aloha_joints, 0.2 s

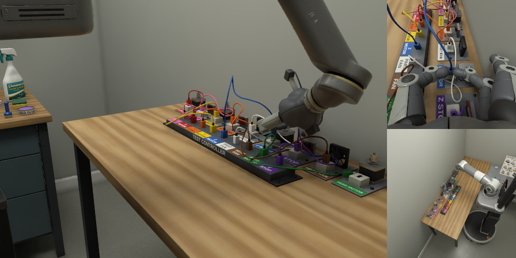R joints 22 80 -16 72 -83 -90 140, 629 -111 59, 18 78 -60, 98 -20 3, 8, tips 0 -18 159, 30 95 176, 0 13 161, -30 95 176. Torso joints 977. Base. Camera -124 -749 378, 57 76 -31, 80 -60 -1
[0.385, 1.402, -0.272, 1.251, -1.444, -1.577, 2.443, 0.05, 0.000, -0.018, 0.159, 0.030, 0.095, 0.176, 0.000, 0.013, 0.161, -0.030, 0.095, 0.176, 0.977, 0.000, 0.000, 0.000]

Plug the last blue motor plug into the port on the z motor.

[0.420, 1.450, -0.246, 1.160, -1.460, -1.649, 2.491, 0.00, 0.000, -0.009, 0.153, 0.030, 0.094, 0.176, 0.000, -0.001, 0.153, -0.030, 0.093, 0.177, 0.977, 0.000, 0.000, 0.000]
